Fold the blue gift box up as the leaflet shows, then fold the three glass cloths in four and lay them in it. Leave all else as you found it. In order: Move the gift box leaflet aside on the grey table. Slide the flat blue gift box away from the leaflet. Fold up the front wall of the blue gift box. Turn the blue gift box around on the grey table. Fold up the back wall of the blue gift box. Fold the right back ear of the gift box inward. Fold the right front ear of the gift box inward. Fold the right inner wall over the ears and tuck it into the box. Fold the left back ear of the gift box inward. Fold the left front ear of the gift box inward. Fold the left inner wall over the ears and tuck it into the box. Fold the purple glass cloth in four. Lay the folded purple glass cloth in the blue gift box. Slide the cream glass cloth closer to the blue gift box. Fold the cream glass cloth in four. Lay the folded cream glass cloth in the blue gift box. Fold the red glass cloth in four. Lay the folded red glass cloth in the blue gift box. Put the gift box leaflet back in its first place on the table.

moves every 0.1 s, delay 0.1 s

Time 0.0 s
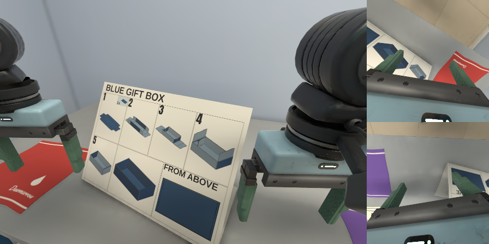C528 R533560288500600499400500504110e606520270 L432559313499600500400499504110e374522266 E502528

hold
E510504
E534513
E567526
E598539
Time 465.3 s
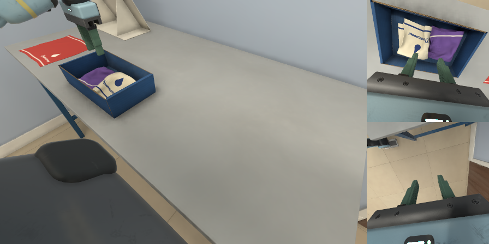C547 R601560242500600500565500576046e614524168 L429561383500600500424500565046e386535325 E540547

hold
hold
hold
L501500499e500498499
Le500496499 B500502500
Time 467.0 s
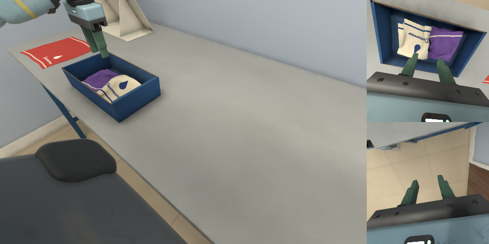C547 R601560242500600500565500576046e614524168 L434561378500600500424500565046e386534324 E540547

L507500493 B500511500
L509500493 B500511500
L509500492 B500512500
L509500491 B500513500
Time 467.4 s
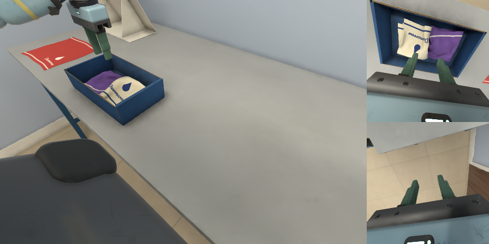C547 R601560242500600500565500576046e614524167 L438561375500600500424500565046e387534324 E540547

L509500491 B500513500
L510500492 B501513500
L511500491500500501500 B501514499
L511500491 B500514499
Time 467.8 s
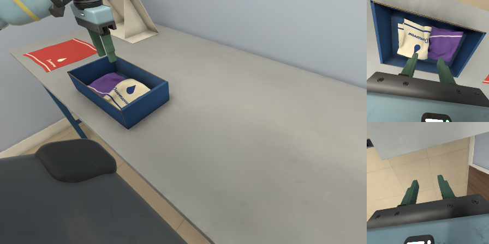C547 R601560242500600500565500576046e614524168 L442561371500600500424500565046e387534324 E540547

L510500490 B500515500
L511500489 B500515500
L512500490 B500516500
L512500490 B501516500
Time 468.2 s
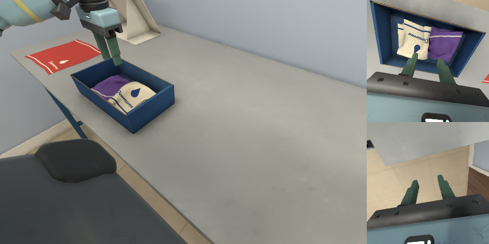C547 R601560242500600500565500576046e614524168 L447561366499600500424499565046e388533325 E540547

L512500490 B501516500
L512501490 B500516500
L512500489 B500517500
L512500488 B500517500
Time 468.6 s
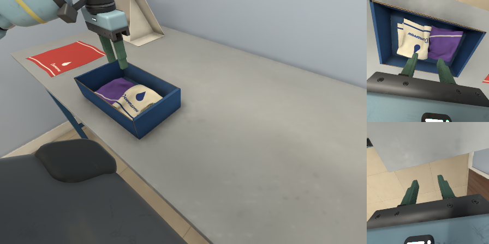C547 R601560242500600500565500576046e614524167 L452561362499600500424499565046e389533326 E540547

L513500489e503494501 B500517500
L514500489 B501517500
L513499489 B501517500
L513500489 B500517500
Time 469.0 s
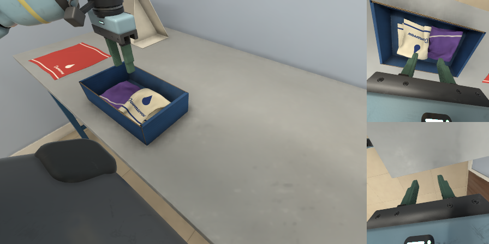C547 R601560242500600500565500576046e614524167 L458561357499600500424499565046e391531327 E540547

L512500488 B500517500
L512500488 B500517500
L513500489 B501517500
L513500489 B501517499
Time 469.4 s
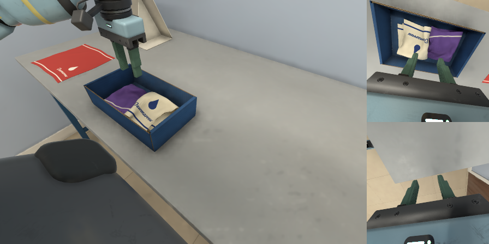C547 R601560242500600500565500576046e614525167 L463561351499600500424499565046e394530328 E540547

L513500489 B500518499
L512500489 B500517500
L512500489 B500517500
L513500489 B500516500
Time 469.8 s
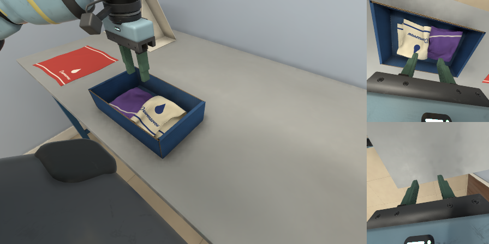C547 R601560242500600500565500576046e614525167 L469561346499600500424500565046e397528330 E540547

L512500489 B501516500
L511500490 B501516500
L512501490 B500516500
L512500490e507492502 B500515500
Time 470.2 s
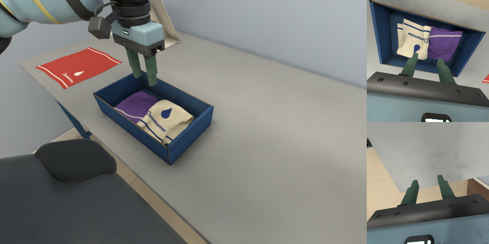C547 R601560242500600500565500576046e614524167 L474561342499600500424500565046e401527332 E540547

L511499490e507493502 B500514500
L511499491 B500514500
L510501491 B500514500
L509501491 B501514500
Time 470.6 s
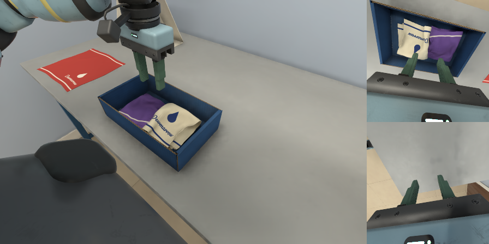C547 R601560242500600500565500576046e614524168 L479561337499600500424499565046e404524333 E540547

L509500491 B501513500
L510500492 B500513500
L509500492 B500512500
L508500493 B500511500
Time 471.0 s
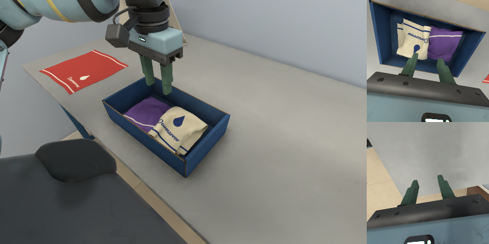C547 R601560242500600500565500576046e614524168 L483561334499600500424499565046e408523334 E540547

L508500493 B500510500
L508500493 B500510500
L507499494 B500510500
L507500494 B500509500
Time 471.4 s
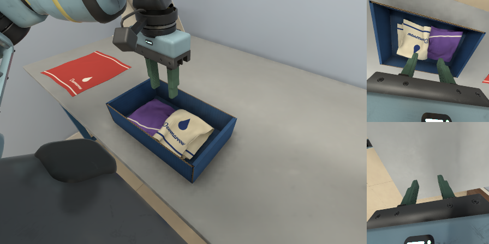C547 R601560242500600500565500576046e614524168 L486561331499600500424499565046e411522335 E540547

L506500494 B501508499
L506500495 B501508499
L505500496 B500507500
L504500497 B500506501
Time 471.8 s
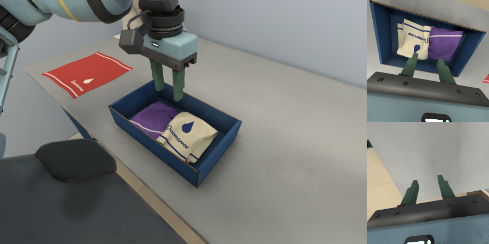C547 R601560242500600500565500576046e614524168 L489561328499600500424499565046e414521336 E540547

L504500496 B500505500
L504500497e502497500 B500504500
L503500498e501495499 B500504500
L502500498 B500503500
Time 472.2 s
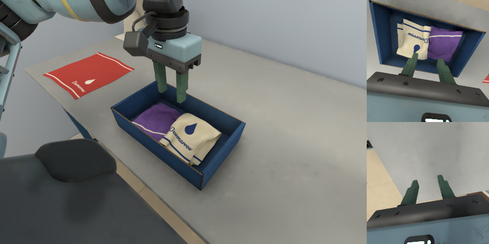C547 R601560242500600500565500576046e614524168 L491561327499600500424499565046e416520336 E540547

L501500498 B500502500
L501500498 B500502500
hold
L500500500
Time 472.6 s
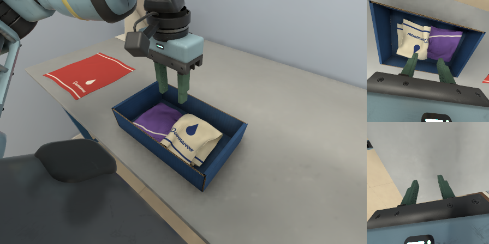C547 R601560242500600500565500576046e614524168 L491561326499600500424500565046e416519336 E540547

hold
hold
hold
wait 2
B500502500
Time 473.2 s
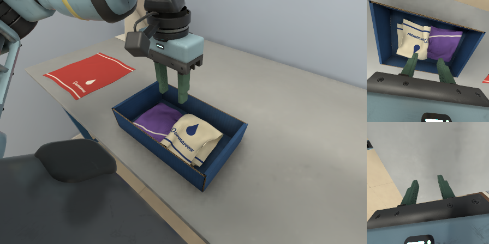C547 R601560242500600500565500576046e614524168 L491561326499600500424500565046e416519336 E540547

B500505500
B500507500
B500509500
B500512500
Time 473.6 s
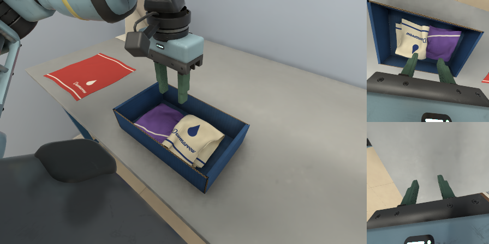C547 R601560242500600500565500576046e614524168 L491561326499600500424500565046e416519336 E540547

B500514500
B500516500
B499518500
B499520500
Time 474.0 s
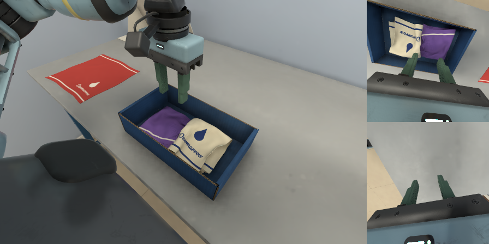C547 R601560242500600500565500576046e614524168 L491561326499600500424500565046e416519336 E540547

B500522500
B500524500
B500525500
B500527500
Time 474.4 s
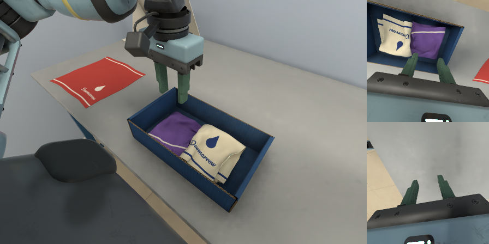C547 R601560242500600500565500576046e613524168 L491561326499600500424499565046e416519336 E540547

B499529500
B499531499
B500532499
B500533500
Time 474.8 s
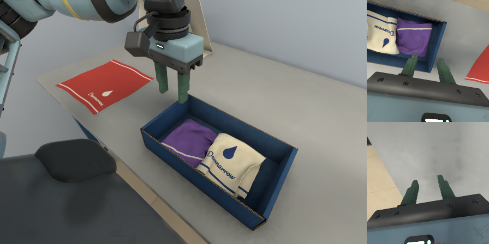C547 R601560242500600500565500576046e614524168 L491561326499600500424500565046e416519336 E540547

B500534500
B499536500
B499537500
B499537500
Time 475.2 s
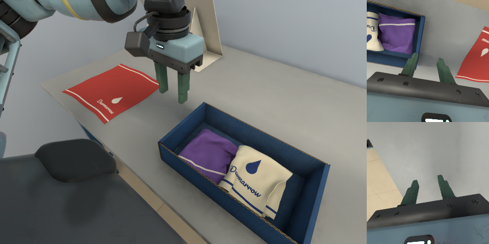C547 R601560242500600500565500576046e613524168 L491561326499600500424499565046e416519336 E540547

B500538500
B500539500
B500539500
B499540500
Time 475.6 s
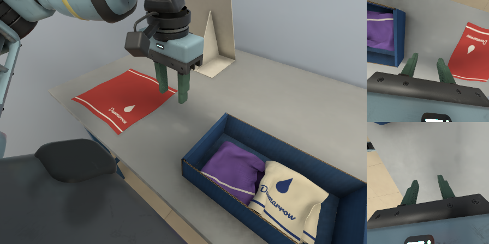C547 R601560242500600500565500576046e613524168 L491561326499600500424499565046e416519336 E540547

B499540500
B499540500
B500539500
B500539499
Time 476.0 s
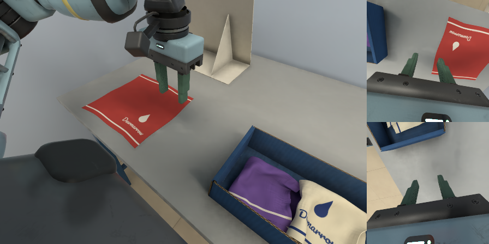C547 R601560242500600500565500576046e614524168 L491561326499600500424500565046e416519336 E540547

B500539499
B499539500
B499538500
B499538500
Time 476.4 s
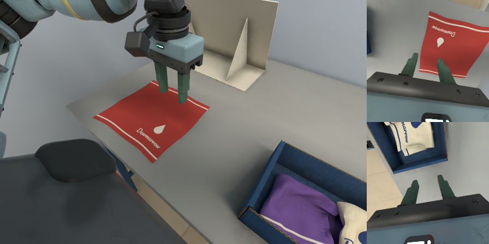C547 R601560242500600500565500576046e614524168 L491561326499600500424500565046e416519336 E540547

B500537500
B500535500
B500534500
B499533500
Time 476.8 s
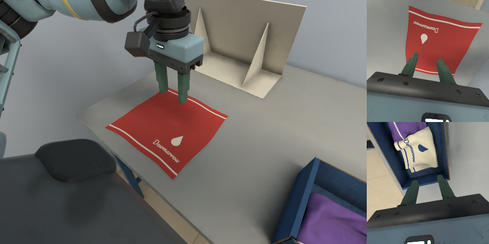C547 R601560242500600500565500576046e614524168 L491561326499600500424500565046e416519336 E540547

B499532500
B500531500
B500529500
B500527500
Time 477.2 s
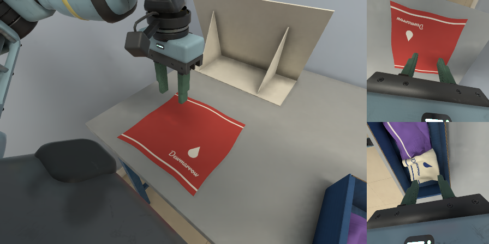C547 R601560242500600500565500576046e614524168 L491561326499600500424500565046e416519336 E540547

B500526500
B499524500
B499521500
B500519499
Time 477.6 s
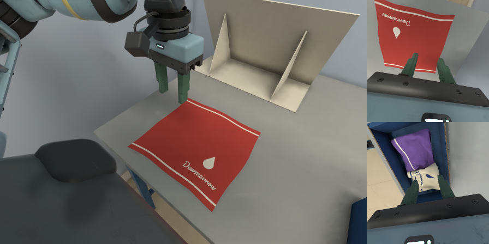C547 R601560242500600500565500576046e614524168 L491561326499600500424500565046e416519336 E540547

B500518499
B500516500
B500514501
B500511500
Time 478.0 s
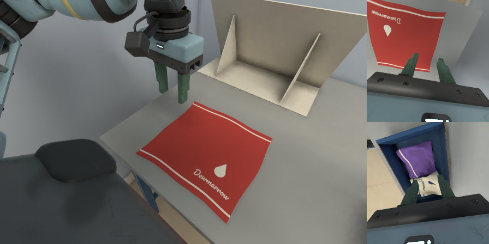C547 R601560242500600500565500576046e614524168 L491561326499600500424500565046e416519336 E540547

B500509500
B500507500
B500505500
hold
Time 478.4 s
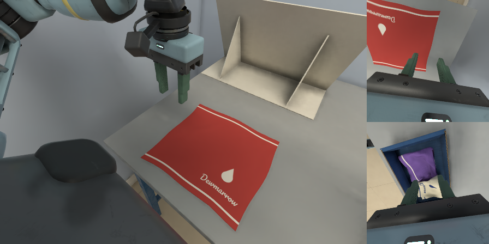C547 R601560242500600500565500576046e614524168 L491561326499600500424500565046e416519336 E540547

hold
hold
hold
hold
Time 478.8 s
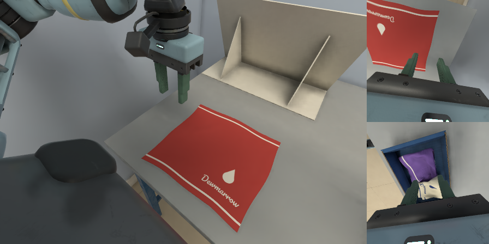C547 R601560242500600500565500576046e613524168 L491561326499600500424500565046e416519336 E540547

E497501
E478506
E449515
E421524
E410528
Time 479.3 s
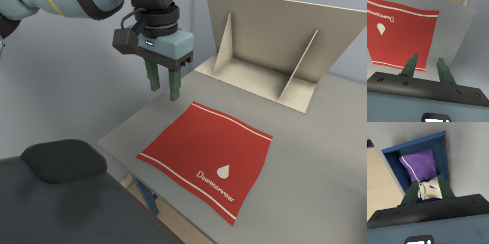C548 R599560250500600500559500581046e618524178 L484561326499600500419500559046e408519330 E535548

E421525
E450516
hold
hold
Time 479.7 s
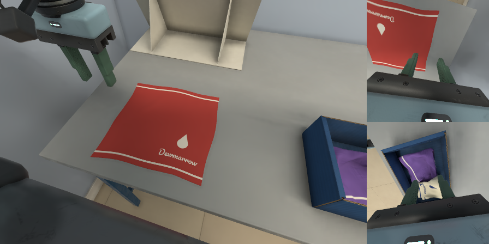C554 R587558285500600500528500596046e629522224 L453559317499600500404500528046e380517296 E516555

hold
hold
hold
hold
R493500502 L500501500500504500500
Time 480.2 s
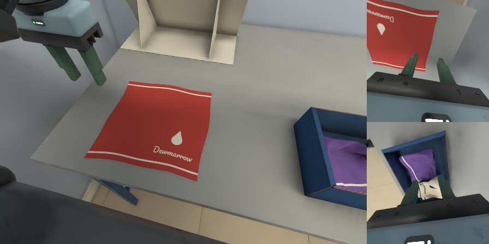C555 R585557288500600500526500597046e629522228 L450558316499600500403500525046e378516292 E514555

R485500504 L500503501500508500500
R477501505 L500505501500512500500
R472501506 L501505502500515500500
R470501507 L501505502500516500500
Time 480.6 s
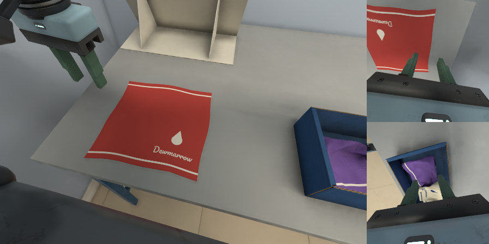C555 R578558290500600500526500597046e627521232 L450560316499600500408500539046e378517293 E514555

R470501507 L501505501500516500500
R470501507e486492520 L501506501500516500500
R470501507e485491520 L501506502500516500500
R471501507500499500500 L500505502500516500500
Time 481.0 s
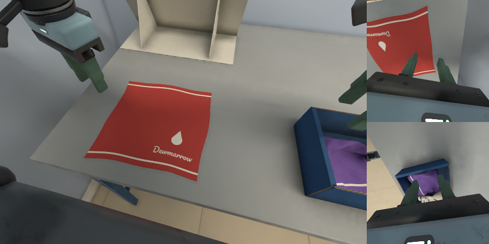C555 R565558293500600500525500597046e622518241 L451562317499600499420500560046e378519294 E514555

R471501508 L501505501501517499500
R470503508 L501506501500517499500
R470504507500500501500 L501506502500516500500
R471505507 L501505502500516500500e499501500
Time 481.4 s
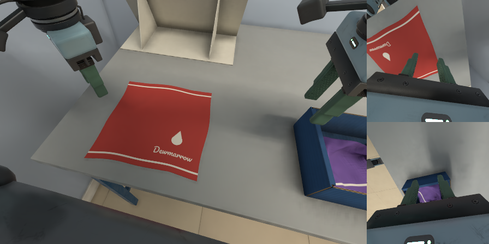C555 R552559297501600500525500597046e614516251 L451565318500600500438500578046e378521294 E514555

R472507507e480496518 L501505501500516500500
R471509506500499500500 L500505501500516500500
R471509507 L500506502501516500500
R472510507 L501506502501516500500
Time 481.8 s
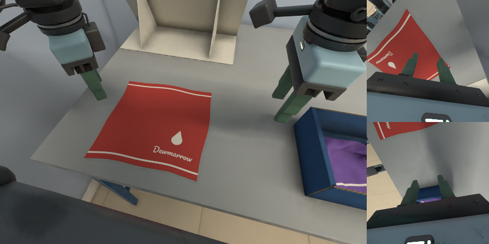C555 R539562300500600500524500597046e606515259 L451567318500600500459500591046e379522295 E514555

R472510507500499500500 L501505501500516500500
R472509506 L501505501500516500500
R472509506 L501506501500516500500
R472509507 L501506501500516500500e499501500
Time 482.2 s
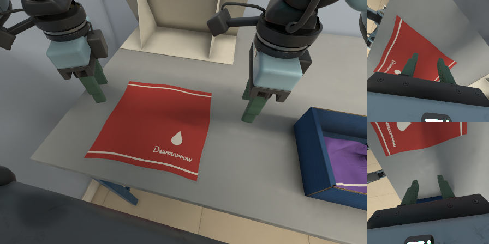C555 R526566303500600500523500597046e596516267 L452570319500600500483500599046e379524295 E514555

R472510507 L501505502500516500500
R474513506500499500500 L500505502500516500500
R476517506 L501507502500516500500
R480521505e483508509 L501514502500514499500
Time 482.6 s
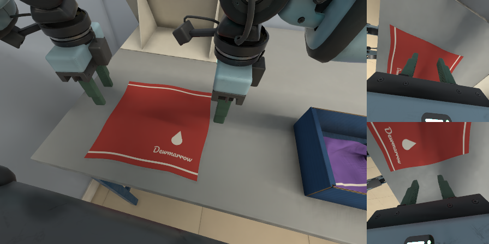C555 R515572306501600500522500597046e586518273 L452572320500600500508500600046e379525296 E514555

R484524503e487508507 L502521502500512499500
R489520502 L501521502500507500500
R493513501 L501517501
R497507501 L501509501
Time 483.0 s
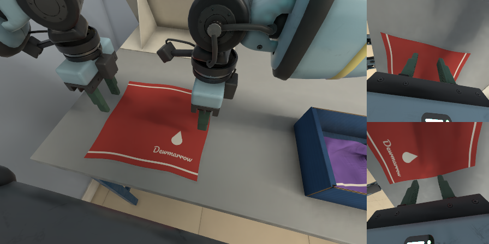C555 R508581307500600500522500597046e579522277 L452580320500600500522500597046e379529296 E514555

L500503500
L500500500
hold
R500500500 L500500500
R500503500 L500503500
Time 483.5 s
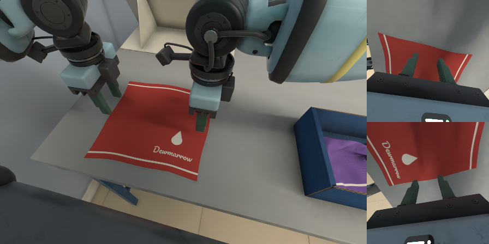C555 R508582307500600500522500597046e579523277 L453582321500600500522500598046e379530297 E514555

R500507499 L499507499
R500511499 L499511499
R500513499 L499513499e498502499
R500515499 L499514499e498503499
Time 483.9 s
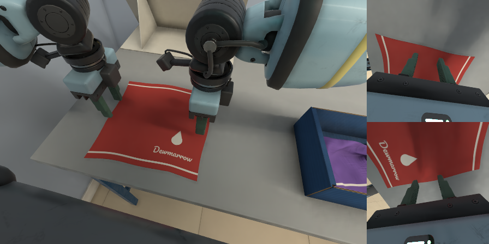C555 R508585307500600500522500597046e579524278 L452585320500600500522500598046e379531297 E514555

R501514498 L499513499e498503499
R501511498 L499511499
R500507500 L500507499
R500504500 L500504499
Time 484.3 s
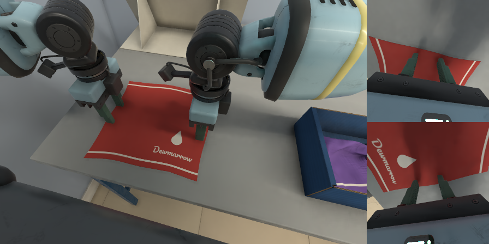C555 R508590306500600500522500597046e579527278 L452590320500600500522500598046e378532296 E514555

hold
hold
hold
R500501500 L500502500
R500503500 L500503500
